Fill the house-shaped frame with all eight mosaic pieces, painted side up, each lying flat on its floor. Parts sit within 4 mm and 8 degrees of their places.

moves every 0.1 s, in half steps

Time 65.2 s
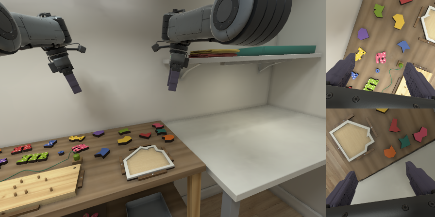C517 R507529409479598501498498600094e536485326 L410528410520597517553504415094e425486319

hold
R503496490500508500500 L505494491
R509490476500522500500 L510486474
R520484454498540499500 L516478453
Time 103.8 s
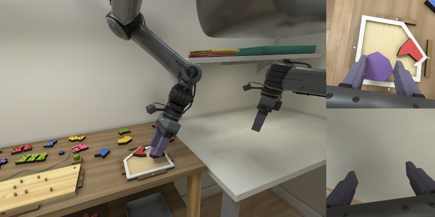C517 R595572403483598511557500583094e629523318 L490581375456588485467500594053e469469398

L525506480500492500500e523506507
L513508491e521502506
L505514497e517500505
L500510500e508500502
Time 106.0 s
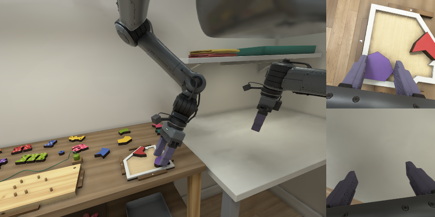C517 R595572403483598511556500583094e629523318 L493588373456588483465500594053e475474398

hold
hold
L500498500
L500484500
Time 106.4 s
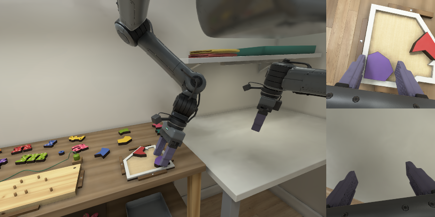C517 R595571403483598511557500583094e629523318 L493588373456588483465500594059e475474398

L498468501500500500519
L486464513
L471466529500502500500e475458501
L456470545500504500500e467450499
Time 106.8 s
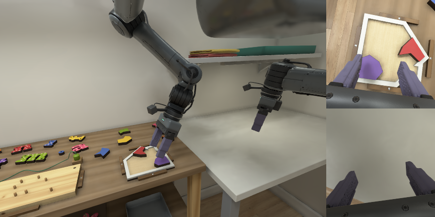C517 R595571403483598511557500582094e629523318 L489580377456588484466500594077e471467399

L441474558500506500500e460452493
L436480563501506498500e456458487
L436486563501506498500e454462485
L438492563501508498500e447488476
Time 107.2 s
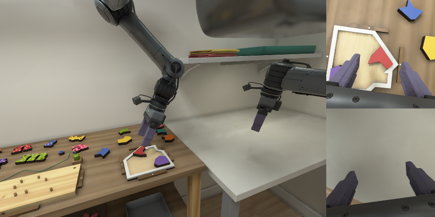C517 R595572403483598511557500582094e628523318 L475576391456589486470500596078e462457397

L438496563501508498500
L436500561500506500500e459500478
L438502563500506500500e461510476
L438508563501506498500e465514477
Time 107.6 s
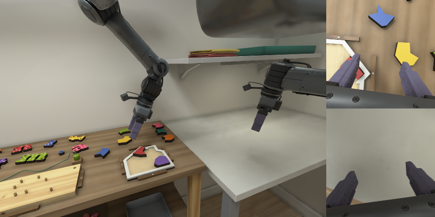C517 R595571403483598511557500583094e628523318 L461576406457589488475501597078e451458391

L436512561502506499500e471518479
L446512555502506499500e478516483
L456512545502506501500e487522488
L470512531500504500500e492520491
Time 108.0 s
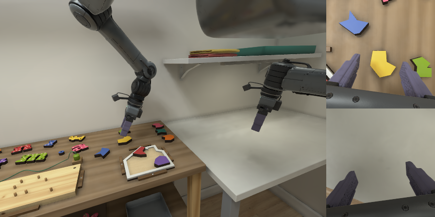C517 R595571403483598511556500583094e629523318 L450579417457590490479500598078e447462388

L480510517
L491512510
L499512504
L502508501
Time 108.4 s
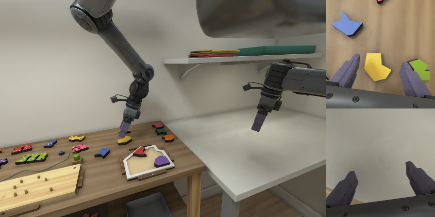C517 R595571403483598511556500583094e629523318 L448581419457590490480501598078e447465387

hold
hold
L501516498502500501500e499522496
L502532499e498534491
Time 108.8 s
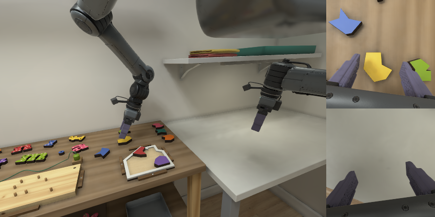C517 R595571403483598511557500582094e629523318 L448584419457590491479500598078e447467387

L501534498e504534495
L499528502
L500520500
L500512500500502500460e498514493
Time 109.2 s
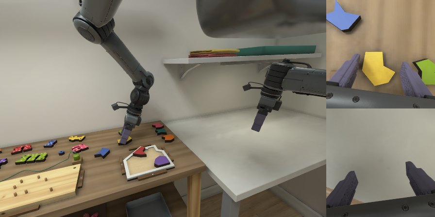C517 R595571403483598511556500583094e629523318 L448590419457590491480500598078e448472386

L500506500500502500460
L500502500500500500460
hold
L500498500500500500460
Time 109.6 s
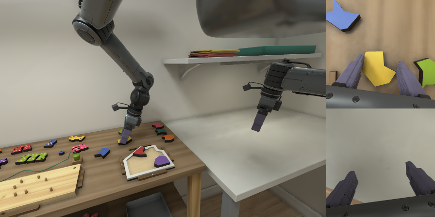C517 R595572403483598511557500582094e628523318 L448590419457590491480500598064e448474386

L500498500500500500490
L500498500500500500490
L500486500500500500490
L501472498500502500500
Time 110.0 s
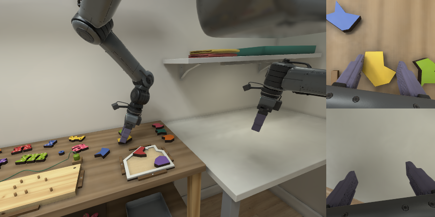C517 R595571403483598511556500583094e628523318 L448588418457590492481500598064e447473385

L503470490500514500500
L508476481500530500500
L513480470500548500500e464478475
L519482462500562500500e447494453
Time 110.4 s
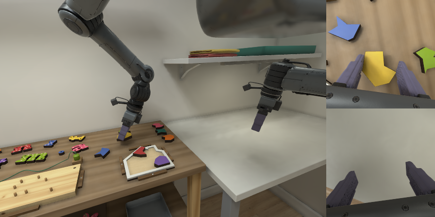C517 R595571403483598511557500582094e628523318 L451582414456590504509500600064e441467382

L522484461500568500500e436510433
L522488461500568500500e438510428
L524490461500568500500e443508423
L524494459500570500500e443508408
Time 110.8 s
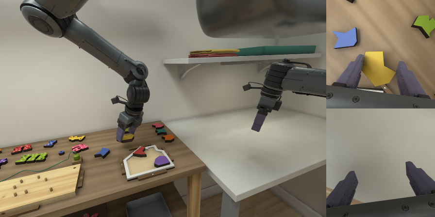C517 R595571403483598511556500583094e629523318 L456580405464590526558500581064e428469367

L524496459500570500500e447490412
L525498457500570500500
L526498460501570498500
L527500458501568498500
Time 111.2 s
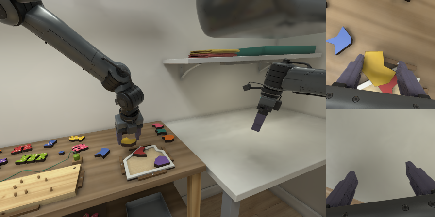C517 R595571403483598511556500583094e629523318 L462579395482590540591500540064e417465349

L527500458501568498500e474486419
L527502458501568498500e477504402
L527506456500568500500e482514397
L526508453500568500500e492516406
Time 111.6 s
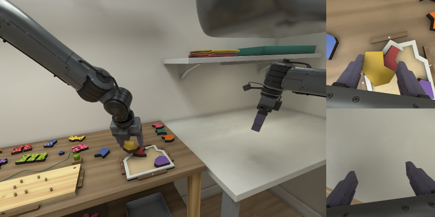C517 R595572403483598511557501582094e628523318 L467580385504590543600501490064e412465330

L524508459501562498500e496510422
L521508464501554498500e499506446
L514508475500538500500e501506467
L507508483500524500500
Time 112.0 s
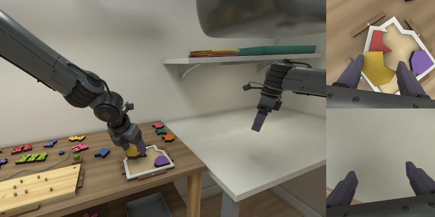C517 R595571403483598511556500583094e629523318 L471581378519590540590500456064e412467317

L502510492500512500500
L501514496
Le502510499
hold
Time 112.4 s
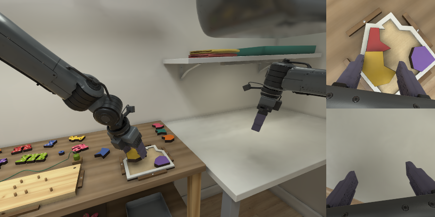C517 R595571403483598511556500583094e629523318 L472583377521590539588500453064e412468316

hold
hold
L498504501
L498508501
